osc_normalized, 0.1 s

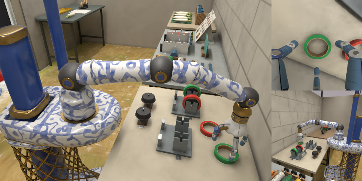R 707 4 842, 0 0 -100, 11 99 0, 113, tips 0 -65 146, 56 32 147, -56 32 147. Base. Camera 395 -647 1505, -12 83 -54, 99 15 1

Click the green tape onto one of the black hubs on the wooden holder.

[0.000, 0.000, 0.000, 0.000, 0.000, 0.000, -0.60, 0.000, 0.000, 0.000, 0.000, 0.000, 0.000, 0.000, 0.000, 0.000, 0.000, 0.000, 0.000]
